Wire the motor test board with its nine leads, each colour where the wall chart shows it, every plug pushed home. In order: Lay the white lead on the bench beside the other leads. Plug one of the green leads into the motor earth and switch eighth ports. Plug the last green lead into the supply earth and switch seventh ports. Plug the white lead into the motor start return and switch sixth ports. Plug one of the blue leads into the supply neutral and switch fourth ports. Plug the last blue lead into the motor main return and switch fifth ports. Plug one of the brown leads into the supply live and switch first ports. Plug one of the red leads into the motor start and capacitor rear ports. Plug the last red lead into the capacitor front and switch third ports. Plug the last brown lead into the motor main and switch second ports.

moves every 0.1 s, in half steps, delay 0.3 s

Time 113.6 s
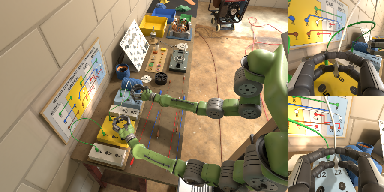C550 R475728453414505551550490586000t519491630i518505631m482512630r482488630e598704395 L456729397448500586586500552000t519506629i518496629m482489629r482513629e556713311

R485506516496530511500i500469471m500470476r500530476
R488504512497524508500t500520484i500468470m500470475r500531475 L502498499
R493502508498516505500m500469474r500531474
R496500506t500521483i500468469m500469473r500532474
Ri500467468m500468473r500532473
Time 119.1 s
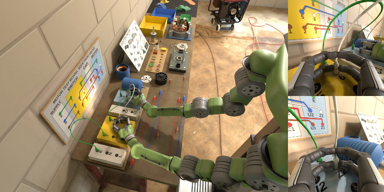C550 R470738459435502576576502565000t519492630i518504631m482512631r482489631e579705396 L455737400448500586586500552000t519506631i518496630m482489630r482512630e553713313

R506494495t500495501i500509501m500506501r500494501 L506494495t500507501i500491502m500494502
R513494490500498500500t500499500i500502500m500502500r500498500 L510492489t500501500i500498501m500498501r500502501
R520492482500496500500t500501500 L515492480498500501500
R526490479501492497500m500499500r500501500 L519492474494502501500m500501500r500499500
R528490480502484495500 L522492472491506500500t500499500
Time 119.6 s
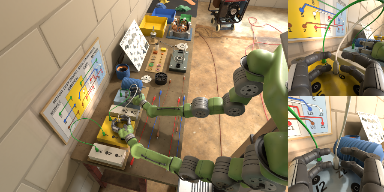C550 R471738458434504575575501566023t518480631i518520630m482519630r482481630e582705395 L456737399448501586586500552024t519520631i518480631m482481631r482519630e554714312

R530490484504476494500 L521492475486506498500
R527490487505474491500 L518492478483506497500
R527490492505472491500 L518492481484508499500
R524490495505472491500 L517494483484508499500
R522492496505474491500 L515494484483508497500
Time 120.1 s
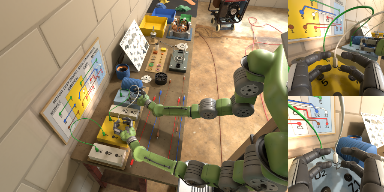C550 R477736454425506565565497576021t518481631i518519630m482519630r482482630e596705394 L460736393451509587587504549021t518518630i518481631m482481631r482519631e560715307

R523492498505476491500 L515492484483506497500
R524494500506478493500 L515494484484506499500
R522494501504478494500 L516494486486506498500
R521492501503476492500 L516494486486506498500
R520492504505476491500 L516494486486506498500
